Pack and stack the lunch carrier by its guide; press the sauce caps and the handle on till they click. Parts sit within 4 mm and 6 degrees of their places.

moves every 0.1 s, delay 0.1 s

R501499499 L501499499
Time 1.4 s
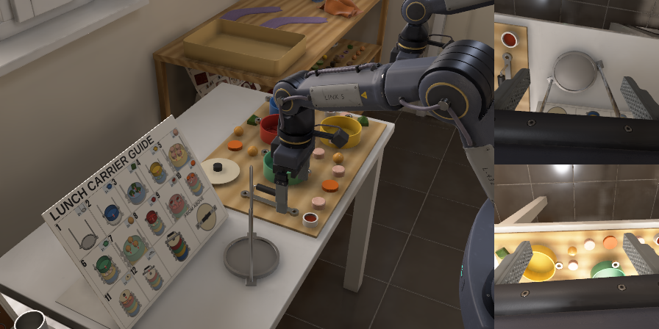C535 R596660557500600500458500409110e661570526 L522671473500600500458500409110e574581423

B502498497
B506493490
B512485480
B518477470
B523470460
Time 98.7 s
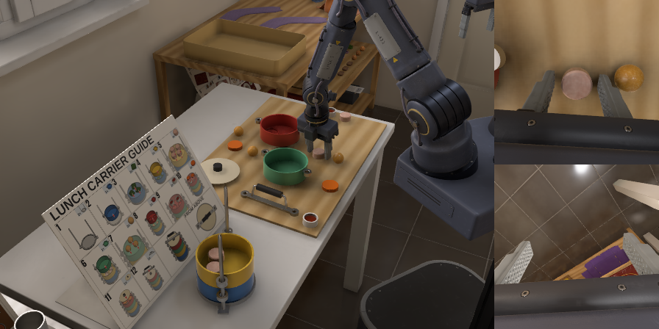C535 R677660662500600500413500451110e712570599 L551723587513598514577499436052e562590565

L500499500500500500480
hold
hold
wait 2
L501500499500500500495
hold
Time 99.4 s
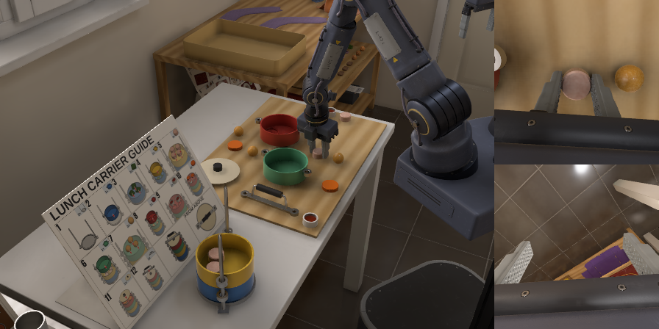C535 R677660662500600500413500451110e712570599 L551723587513598514577499436034e562590565

hold
L500497499
L500487499
L500475499
L498463494
L494454487
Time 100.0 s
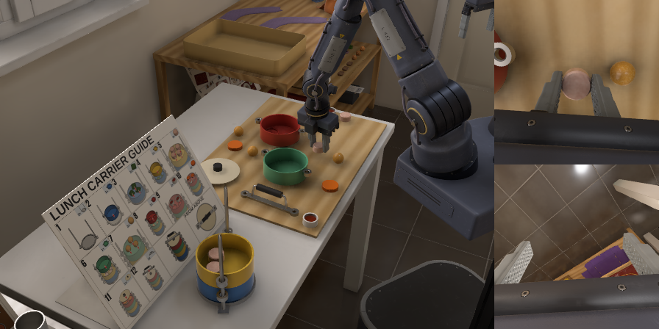C535 R677660662500600500413500451110e712570599 L551715587513598514577499436034e566586563

L489455477500501500500
L485460468
L482467462500501500500
L479471458500502500500
L478475455
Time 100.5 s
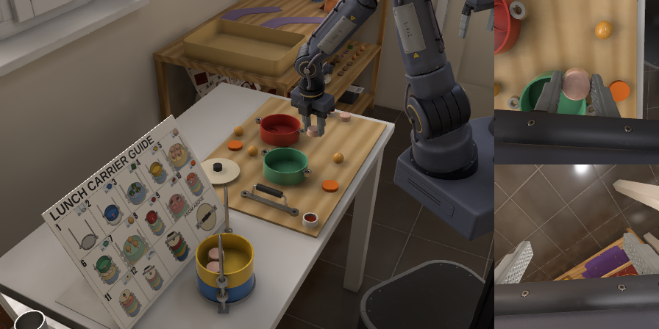C535 R677660662500600500413500451110e712570599 L543693572513598515576500435034e576573543

L477478454499502500500
L477480454
L477482454499502500500
L476483452
L477484452500501500500
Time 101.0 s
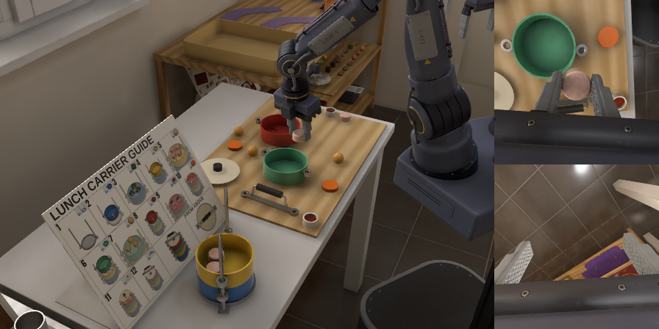C535 R677660662500600500413500451110e711570599 L531682547513598514574500432034e578571525

L477485452500502501500
L476487452
L477488452499501500500
L477489453499502500500
L477489453500502500500
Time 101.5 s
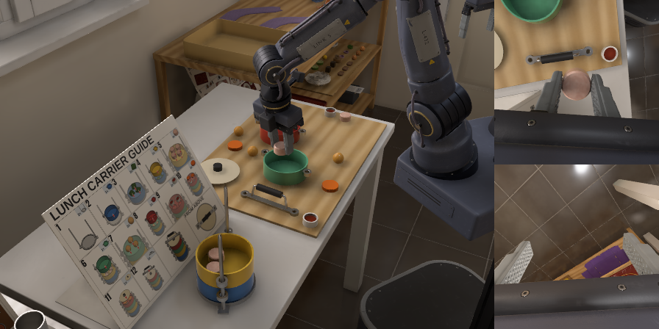C535 R676660662500600500413500451110e711570599 L518675521514598514572500430034e574572524

L476489451
L477490451500501500500
L477491452500502501500
L477492452
L476492451499501500500
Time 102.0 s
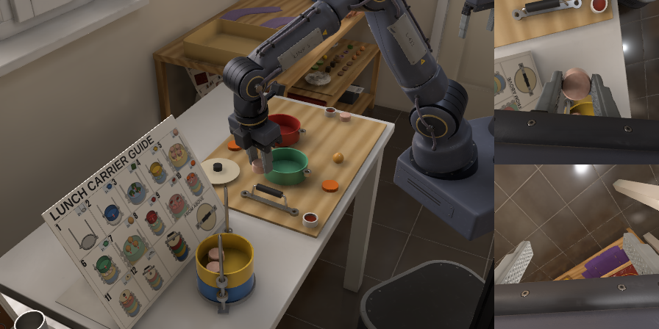C535 R676660662500600500413500451110e711570599 L505669495514598514570500428034e559581527

L477493452499501500500
L478493453500501501500
L482494461
L487496472
L494498485
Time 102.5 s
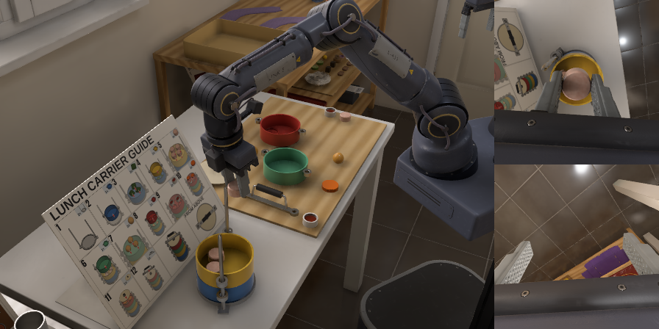C535 R676660662500600500413500451110e711570599 L493666471514598514568500427034e543596517

L499499495
hold
hold
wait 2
L502498500
L503498500
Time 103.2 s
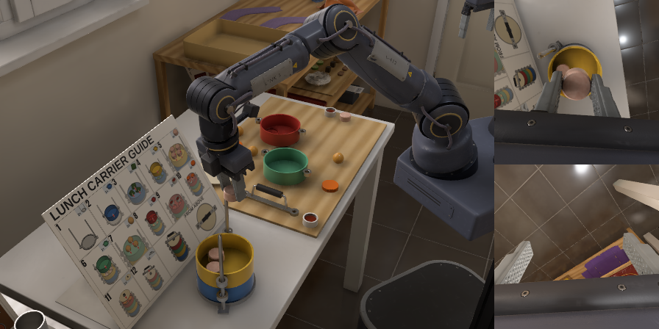C535 R676660662500600500413500451110e711570599 L492666469514598513569500427034e541599514

L503499500
hold
hold
L501513500
L502528500
L502538500e490514505
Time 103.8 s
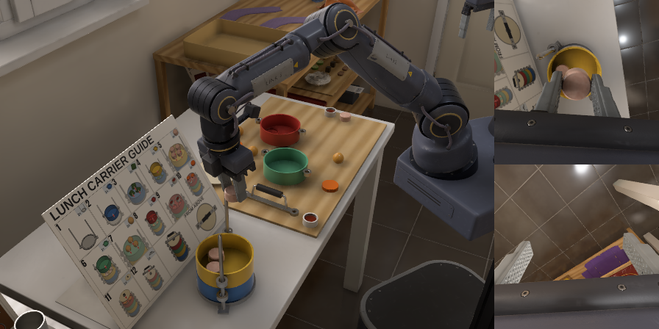C535 R676660662500600500413500451110e711570599 L493668469514598513569500427034e541599514

L501543500e488517504
L500543500
L501544500
L501544500500501500500
L502542499
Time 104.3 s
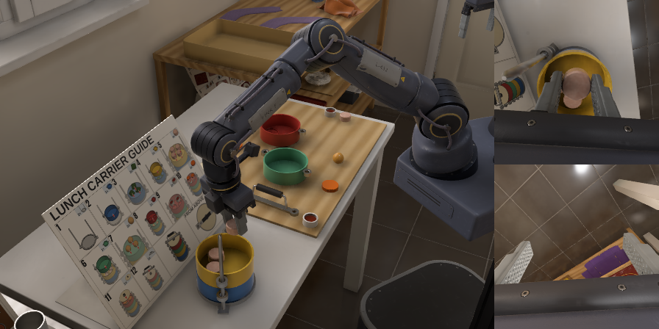C535 R676660662500600500413500451110e711571599 L493692469514598513569500427034e535608515

L501536499
L501528500
L501518500
L501512500
L501505499
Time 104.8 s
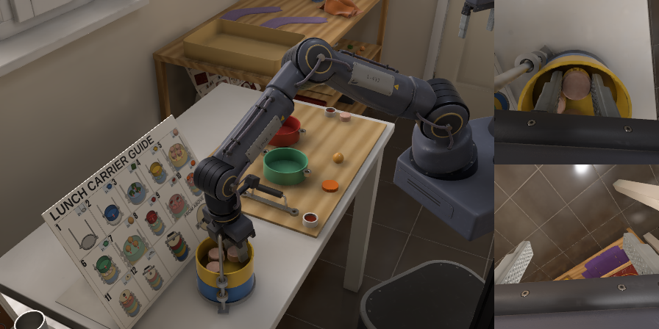C535 R676660662500600500413500451110e711571599 L493710469514598513568500427034e531617514

hold
hold
L501500499500500500515
hold
hold
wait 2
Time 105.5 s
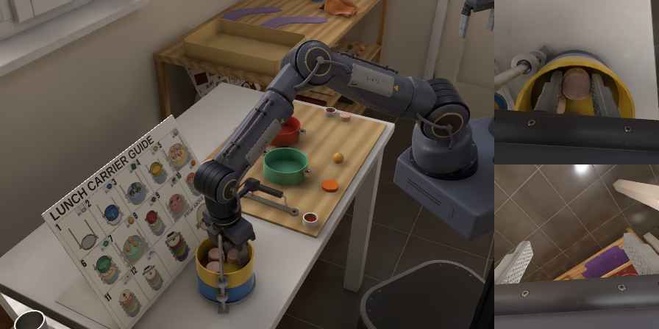C535 R676660662500600500413500451110e711571599 L493711469514598513568500427040e531617513

hold
L502497500
L502487500
L501474500
L501460500e508481506
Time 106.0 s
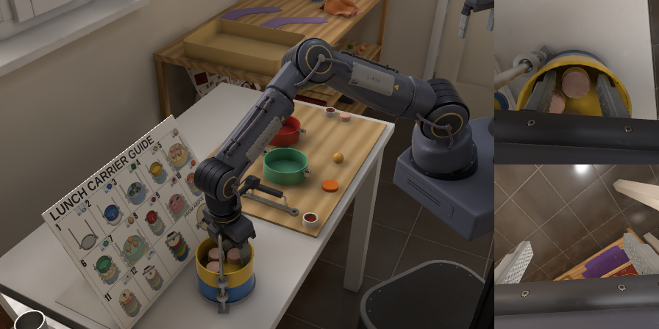C535 R676660662500600500413500451110e711571599 L493708469514598513568500427049e531616514

L501451500
L501445500
L502444499
L502447500
L501450501
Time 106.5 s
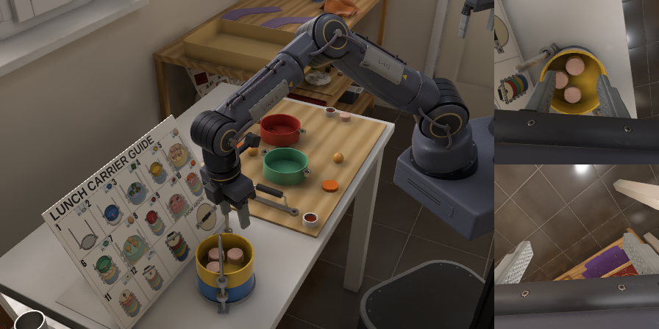C535 R676660662500600500413500451110e711570599 L493681469514598513568500427049e537604515

L505459507
L510470515
L516484529
L522494541500501500500e527470525
L525500546500503500500
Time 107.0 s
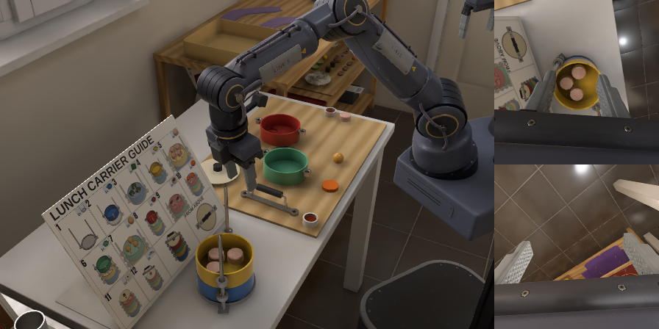C535 R676660662500600500413500451110e711570599 L497665479514598513568500427049e546592519

L526505547500503500500
L525508547500503500500
L525510547500504499500
L525511546500504499500
L524512545500503500500
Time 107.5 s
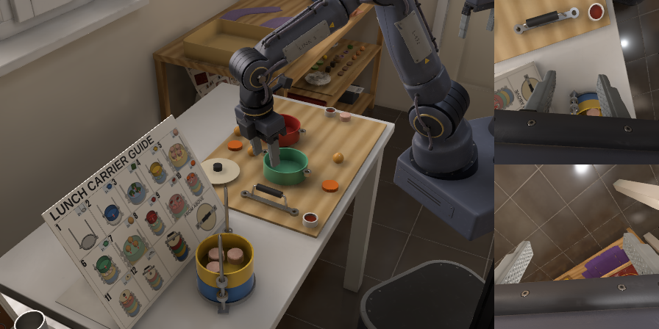C535 R676660662500600500413500451110e711570599 L511669505515598512563499422049e564577527

L524513545501503500500
L525513545501504500500
L525514546500504500500
L524514546500503500500
L524514545501503500500
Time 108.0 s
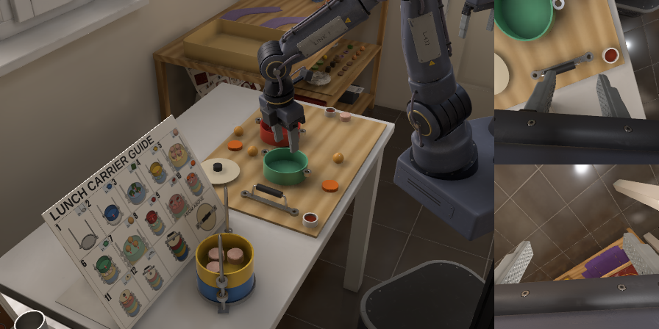C535 R677660662500600500413500451110e711570599 L523677530516598510558499418049e576571522

L524515545501504500500
L524515545500504500500
L524515545500503500500
L524515545501503500500e499502527
L524515545501504500500
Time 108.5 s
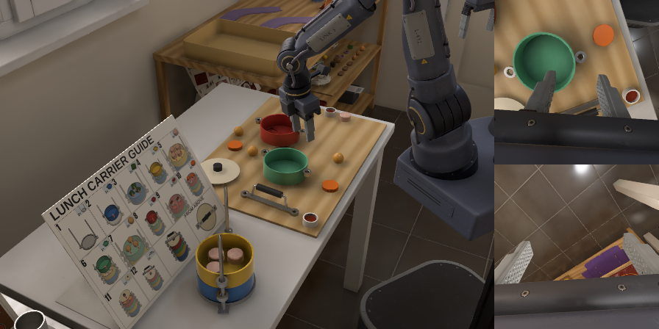C535 R677660662500600500413500451110e711570599 L536685556516598509552499415049e577571528

L524516545501504500500
L524516544501503500500
L524516545501503500500
L524515545500504500500
L523515544500504500500
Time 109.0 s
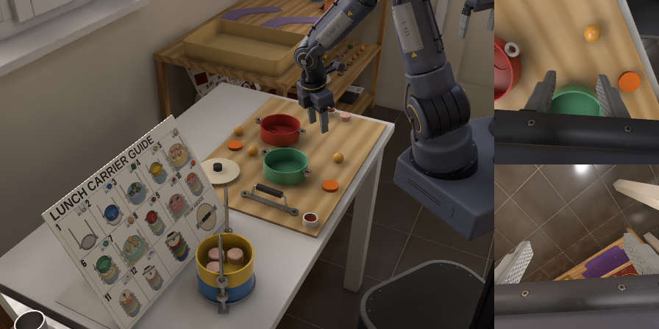C535 R677660662500600500413500451110e712570599 L549694581517598508546500411049e577574546

L523516544501503500500
L523516545501503500500
L523515545501504500500
L523515545501504500500
L524516546501503500500
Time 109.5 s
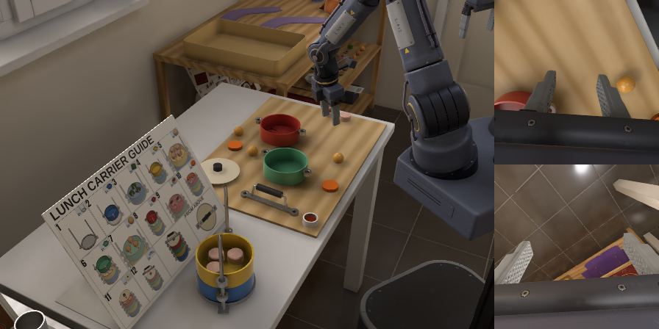C535 R677660662500600500413500451110e712570599 L561703606517598507540500408049e580581565

L523515544501503500500
L524514544501503500500
L524514545500502500500
L523514544501502500500
L518511536
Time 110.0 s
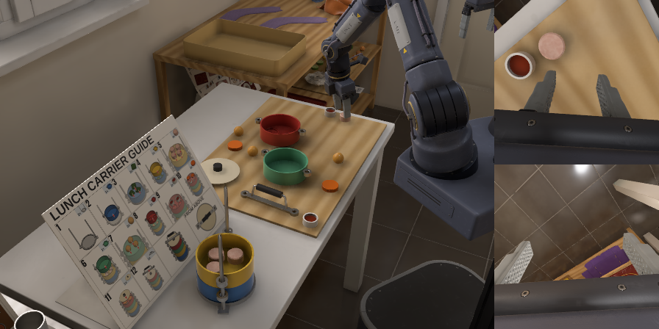C535 R677660662500600500413500451110e712570599 L574712631518598506535499406049e587591583

L513507524
L507503513
hold
hold
hold
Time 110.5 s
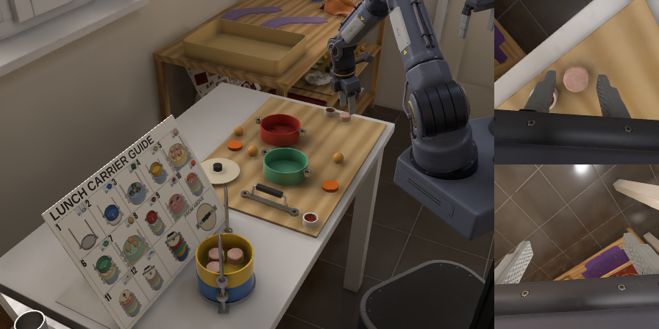C535 R677660662500600500413500451110e712570599 L579715640518598507535500406049e591598590

hold
hold
L499500499
L498500499
L498500499
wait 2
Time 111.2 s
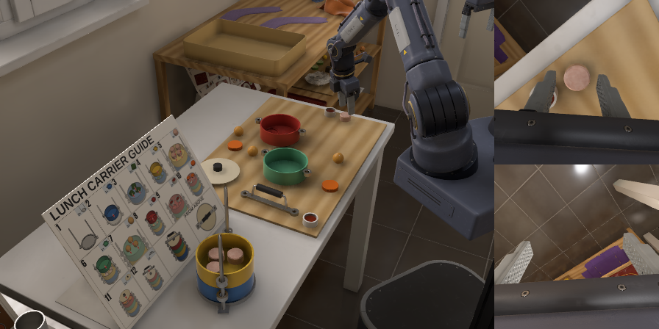C535 R677660662500600500413500451110e712570599 L578715640518598507535500406049e591598590

L500508498
L500517498
L500518499
L500513499
L500506499500500500500
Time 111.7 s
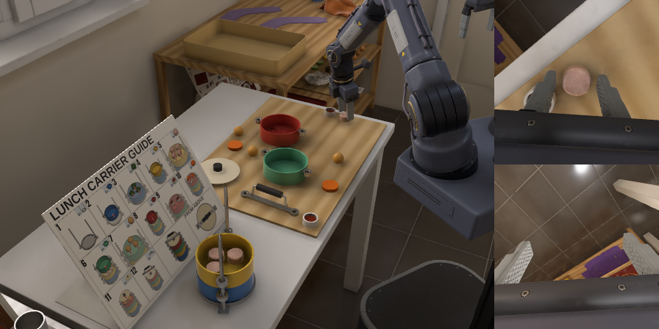C535 R677660662500600500413500451110e712570599 L578721640518598507535500406049e590601593

hold
hold
hold
L500499499500500500483
hold
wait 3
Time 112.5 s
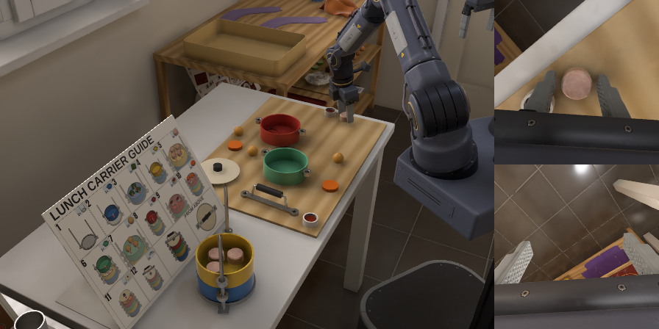C535 R677660662500600500413500451110e712570599 L578722640518598506535500406049e589603593

hold
L500500499500500500494
hold
L500493499
L500481499500500500506
L498468495
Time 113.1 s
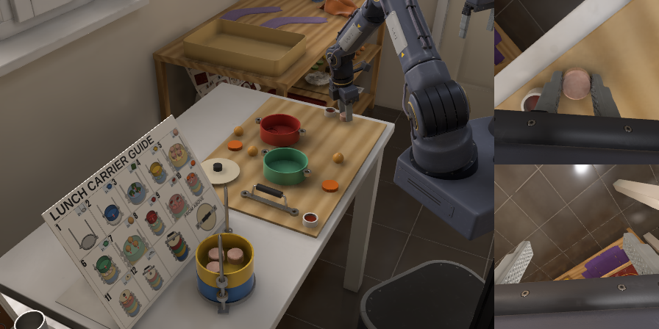C535 R677660662500600500413500451110e712570599 L578722640518598506535500406034e590602593

L495458487500501500500
L490457477500503499500
L484462466500505499500
L480469458499506500500
L479474455499508500500
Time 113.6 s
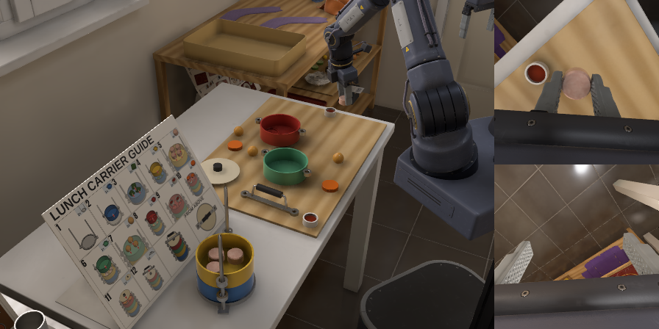C535 R677660662500600500413500451110e712570599 L574701631518598506531500405034e589587579

L478478453500510500500
L477481451500510500500
L477482450499510500500
L477484451499510500500e493488467
L477486451499510500500
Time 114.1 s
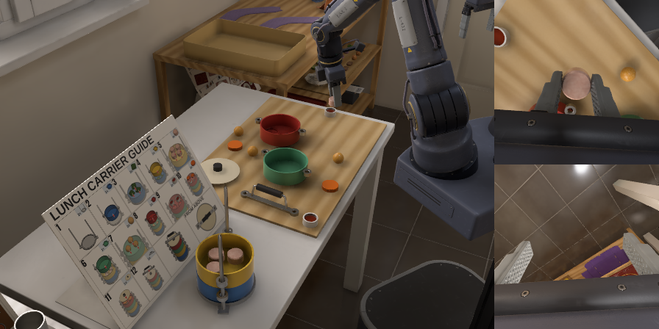C535 R677660662500600500413500451110e712570599 L562689605519598503514500401034e582576558

L476486450499511500500
L476487449499511500500
L476488448500510500500
L476489449500510500500
L476489449499511500500
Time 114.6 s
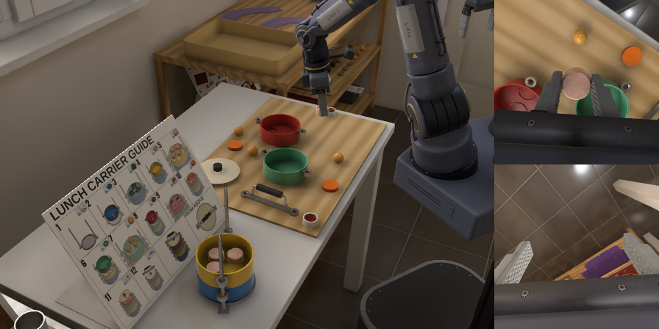C535 R677660662500600500413500451110e712571599 L549682578520598499495500400034e579571539

L476490449499511501500
L475490448500510501500
L476490448500510500500
L476491450499510500500
L476492450499510501500
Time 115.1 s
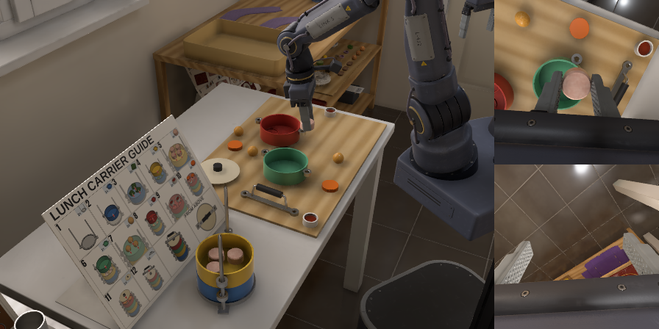C535 R677660662500600500413500451110e712571599 L536677550519598496475501403034e579571523

L476492449499511501500
L476492449500511500500
L476492450500510500500
L476493449499510500500
L476493449499510500500
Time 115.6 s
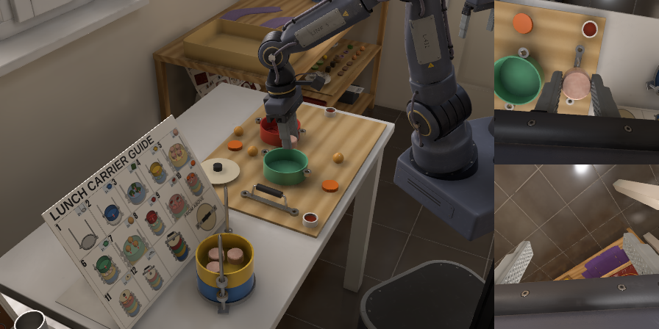C535 R677660662500600500413500451110e711571599 L523673523518598492457501410034e577571520

L476493449500511501500
L476494449500511501500
L477494449499510501500
L477494449499510500500
L476494448500510500500
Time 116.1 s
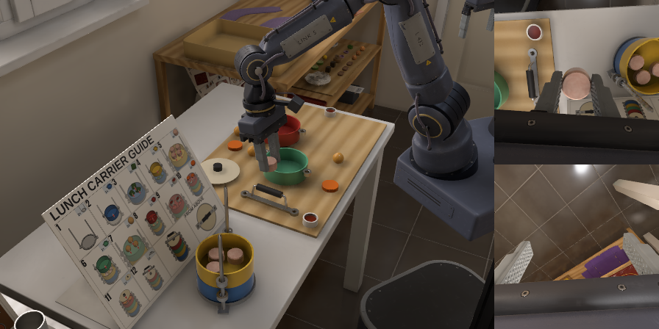C535 R676660662500600500413500451110e712571599 L510669495516598488440500420034e567576525

L476495449500510501500
L477495450500508501500
L476494449500506501500
L479496456499504501500
L484497464
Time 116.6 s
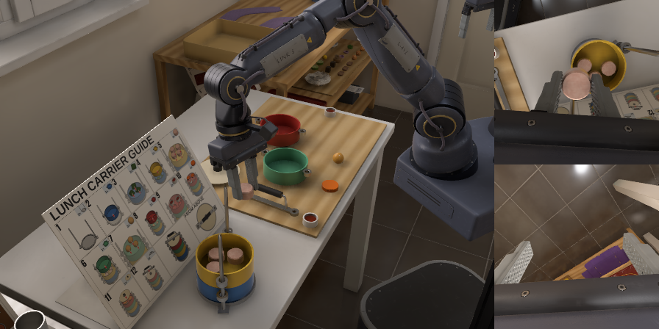C535 R676660662500600500413500451110e711571599 L497667467514598487428501430034e550589520

L491498478
L497498490500500500500
hold
hold
hold
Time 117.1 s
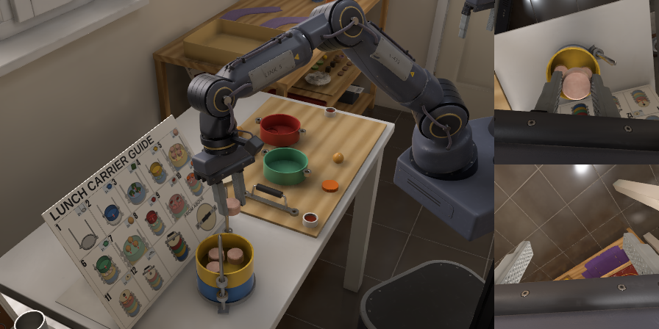C535 R676660662500600500413500451110e711571599 L492666457513598486427500432034e544596514

hold
hold
L503499500
hold
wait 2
L502512500
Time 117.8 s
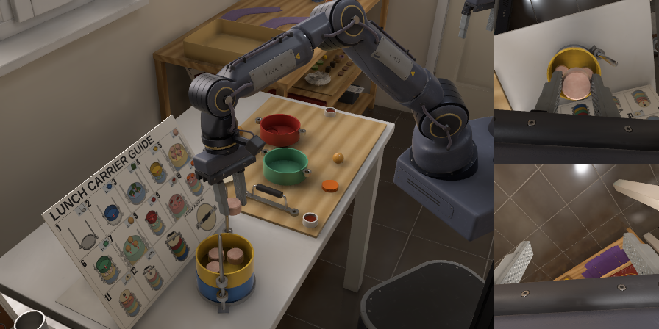C535 R676660662500600500413500451110e711571599 L492666457513598486427500432034e544595514

L502527500e493508504
L501538500
L500543500
L501545499
L502544499
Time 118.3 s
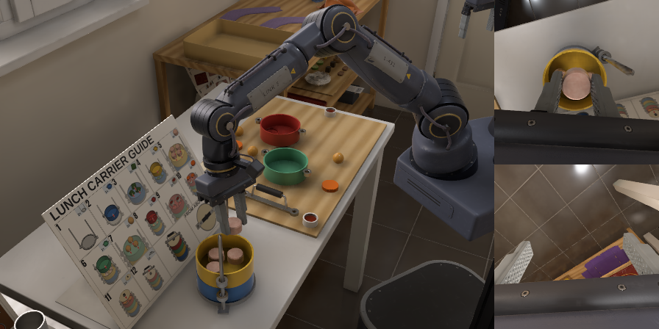C535 R676660662500600500413500451110e711571599 L492681457514598486427500432034e540600515

L501543500
L501541500
L501535500
L501527500
L501519500
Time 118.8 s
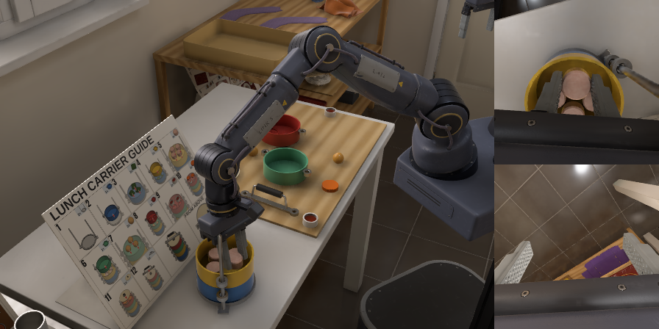C535 R676660662500600500413500451110e711571599 L492705457514598486427500432034e534610514

L502512499e496508501
L501504499e498504502
L501500500e499501501
Le500500501
hold
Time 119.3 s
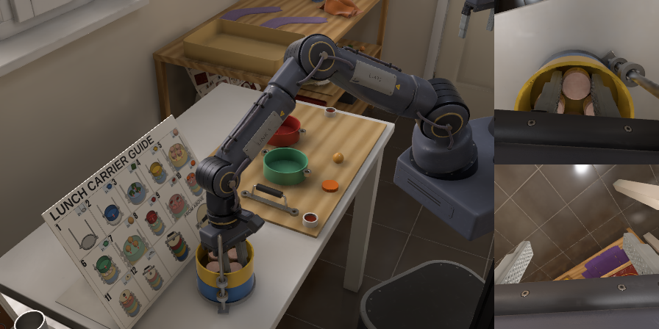C535 R676660662500600500413500451110e711570599 L492711457513598486427500432034e532614514

L501500500500500500514
L501500500501500500508
hold
hold
L501497500
L501486500
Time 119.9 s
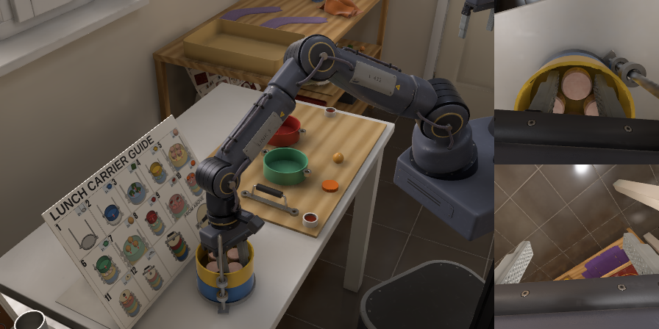C535 R676660662500600500413500451110e711570599 L492711457513598486427500432042e532614513

L501473499
L502458499
L502450501
L502450505
L505459511
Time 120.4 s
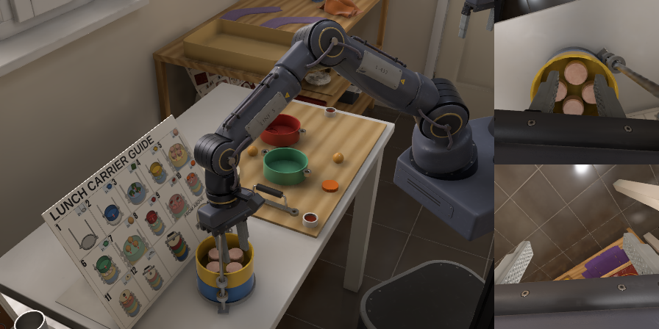C535 R676660662500600500413500451110e711570599 L492694457513598486427500432042e537605514

L511471525501499501500
L518481539e524469522
L523493546502499502500e527470522
L526502547503498502500
L529508548503498502500
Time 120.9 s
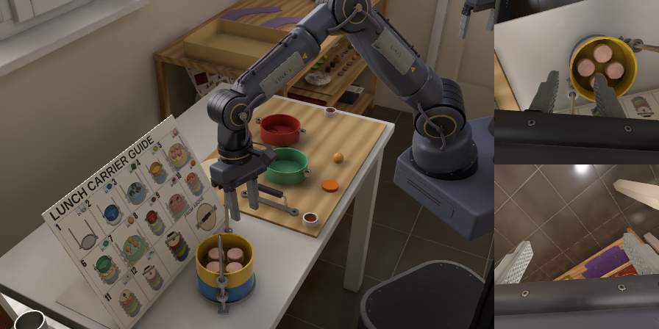C535 R676660662500600500413500451110e711571599 L499681473511599488428499431042e549589523

L528510547502498502500
L524512548502498502500
L521514550503498502500
L515516550503499502500
L510517551503499502500
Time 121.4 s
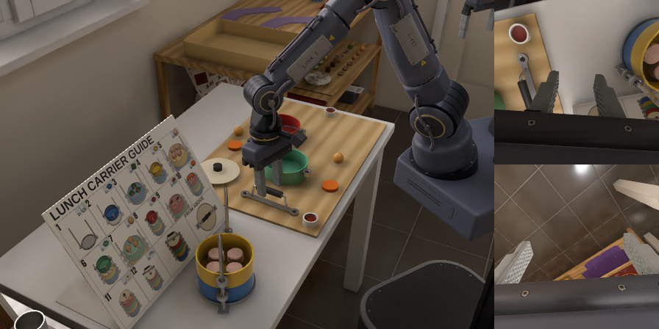C535 R676660662500600500413500451110e711571599 L512687500507599492431499428042e563578527

L505519553503498502500
L501519552503498502500e494505524
L498519552503498502500e492508527
L497519553502498503500
L499520550502499503500
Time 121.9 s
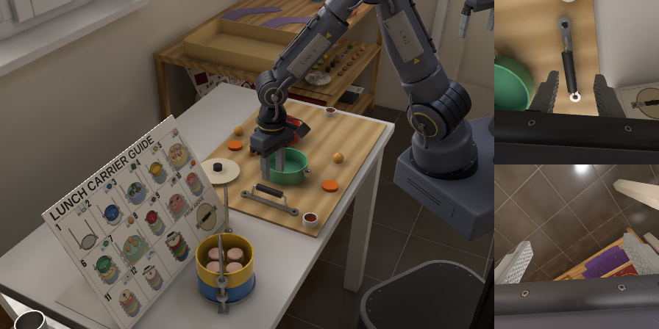C535 R676660662500600500413500451110e711570599 L514698529503600497433500426042e562579537

L502520548502499502500
L503517539502499501500
L504513529
L504507514
hold
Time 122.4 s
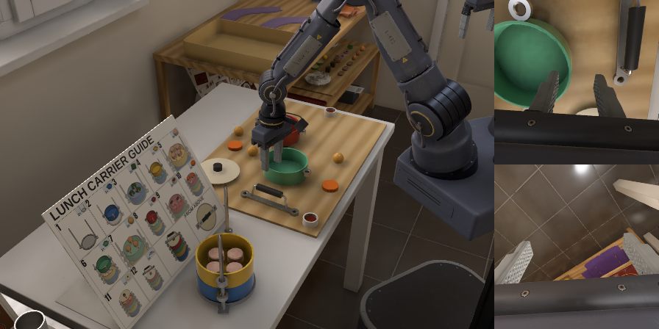C535 R676660662500600500413500451110e712570599 L514708552500600499434500424042e559585550

hold
L500499499
L500501499
L500511500
L500522500
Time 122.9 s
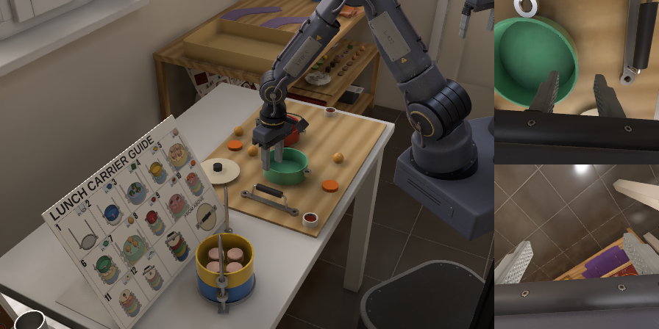C535 R677660662500600500413500451110e712570599 L514709553500600500434500425042e559585551

L500522499
L501517498
L501508499
hold
hold
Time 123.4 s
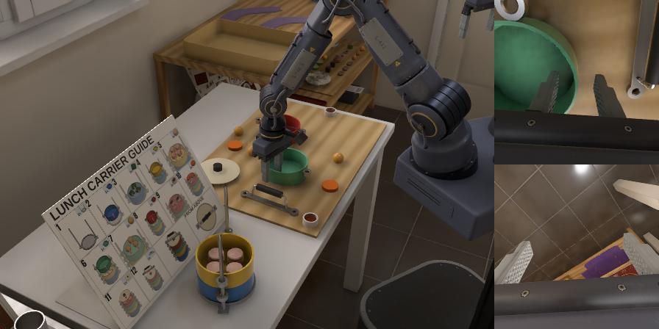C535 R676660662500600500413500451110e712570599 L514718553500600500434500425042e553591553

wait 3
L500499499
hold
hold
L500500500
hold
L501499499500500500460
L501499499500500500460
L501499500500500500460
hold
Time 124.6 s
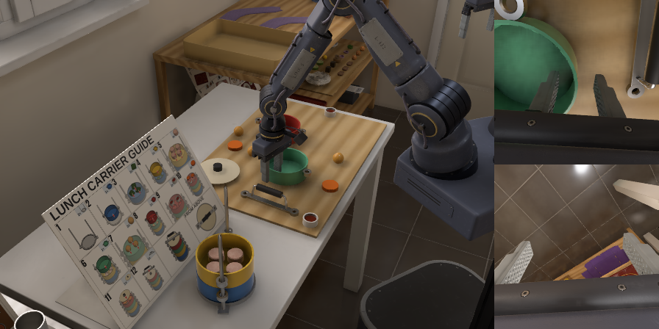C535 R677660662500600500413500451110e712570599 L514718553500600500434500425041e553591553

L500500499500500500474
hold
hold
hold
L500493499
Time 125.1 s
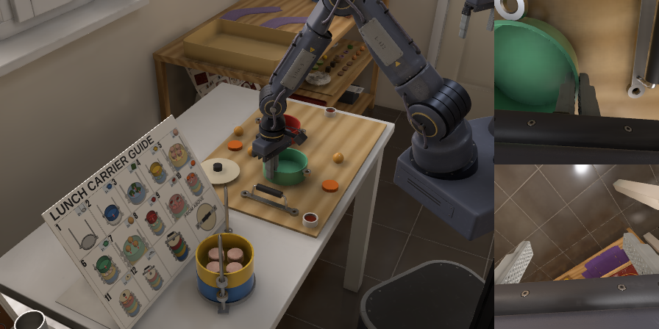C535 R677660662500600500413500451110e712570599 L514718553500600500434500425004e553591553

L500481499
L499467496500502500500
L496457489500504500500
L492453481501507500500
L489456474501510500500e517481474
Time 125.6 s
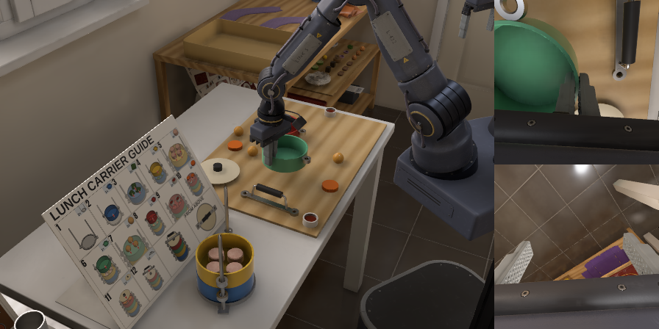C535 R677660662500600500413500451110e712570599 L513703550500600500431500428004e560584548

L486459469500512500500e513486475
L484462466499513500500
L482466462500512500500
L481469460500512500500
L481471459500513500500
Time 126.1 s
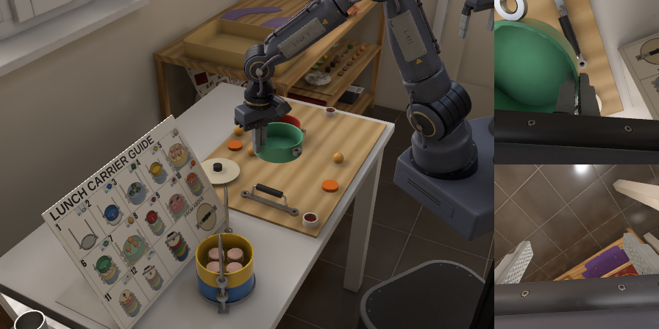C535 R677660662500600500413500451110e712570599 L504682532500600500416500445004e567576533

L481473459500513500500
L480474457500512500500
L479476457500512500500
L479479456500513500500
L479480455500513500500
